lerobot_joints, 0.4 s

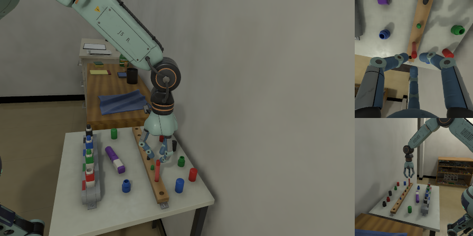R joints 14 38 86 2 49 0, 540 -137 129, 0 0 -100, 97 -26 0, 25, tips 0 -21 146, 18 11 146, -18 10 146. Torso joints 289. Base. Camera 375 -611 519, 36 81 -46, 93 -35 11
{"j1.pos": 13.9, "j2.pos": 37.7, "j3.pos": 86.2, "j4.pos": 2.1, "j5.pos": 49.0, "j6.pos": 0.0, "grip.pos": 18, "thumb_x.pos": 0.0, "thumb_y.pos": -20.5, "thumb_z.pos": 146.0, "index_x.pos": 17.8, "index_y.pos": 10.6, "index_z.pos": 146.4, "middle_x.pos": -17.9, "middle_y.pos": 10.5, "middle_z.pos": 146.2, "t1.pos": 289.4, "forward.pos": 0.0, "left.pos": 0.0, "turn_left.pos": 0.0}

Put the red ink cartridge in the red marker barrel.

{"j1.pos": 13.8, "j2.pos": 38.7, "j3.pos": 86.8, "j4.pos": 2.1, "j5.pos": 47.3, "j6.pos": 0.1, "grip.pos": 18, "thumb_x.pos": 0.0, "thumb_y.pos": -20.6, "thumb_z.pos": 146.0, "index_x.pos": 17.7, "index_y.pos": 10.6, "index_z.pos": 146.4, "middle_x.pos": -18.5, "middle_y.pos": 11.1, "middle_z.pos": 146.3, "t1.pos": 289.4, "forward.pos": 0.0, "left.pos": 0.2, "turn_left.pos": 0.0}
